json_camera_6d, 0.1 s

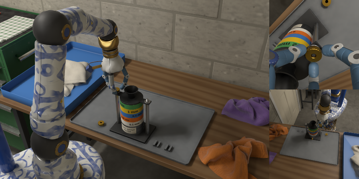R -75 -7 1236, 9 83 55, 15 -56 81, 29, tips 0 -23 146, 19 12 146, -21 11 147. Base. Camera 912, -3 -81 -58
{"arm": {"position": [-0.075, -0.007, 1.236], "rotation": [-0.985, -0.006, 0.173, 0.146, -0.562, 0.814], "gripper": 0.029, "thumb": [0.000, -0.023, 0.146], "index": [0.019, 0.012, 0.146], "middle": [-0.021, 0.011, 0.147]}, "base": [0.000, 0.000, 0.000]}

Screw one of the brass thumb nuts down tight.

{"arm": {"position": [-0.075, -0.011, 1.233], "rotation": [-0.938, 0.262, -0.229, -0.334, -0.495, 0.802], "gripper": 0.032, "thumb": [0.000, -0.024, 0.147], "index": [0.019, 0.012, 0.146], "middle": [-0.021, 0.011, 0.147]}, "base": [0.000, 0.000, 0.000]}
